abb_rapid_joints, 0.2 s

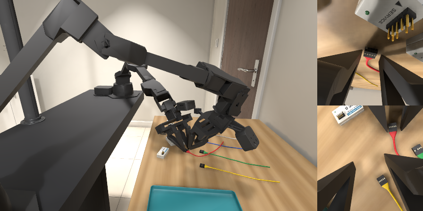R joints 26 42 66 23 86 58, 462 -186 67, -37 24 -90, 58 81 -2, 34. L joints 60 59 49 -17 34 25, 444 -118 15, 46 -46 -76, 71 71 1, 21. Camera 391 -637 337, -8 95 -32, 100 8 0
T_ROB_R: MoveAbsJ [26.1,42.3,65.6,22.5,86.3,57.7], vmax, fine, tool0;
T_ROB_R: g_MoveTo 34.3;
T_ROB_L: MoveAbsJ [59.6,59.2,48.6,-17.3,34.0,25.4], vmax, fine, tool0;
T_ROB_L: g_MoveTo 20.6;

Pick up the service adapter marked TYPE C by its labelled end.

T_ROB_R: g_MoveTo 26.9;
T_ROB_L: MoveAbsJ [59.2,59.2,48.6,-17.2,34.1,25.2], vmax, fine, tool0;
T_ROB_L: g_MoveTo 37.0;
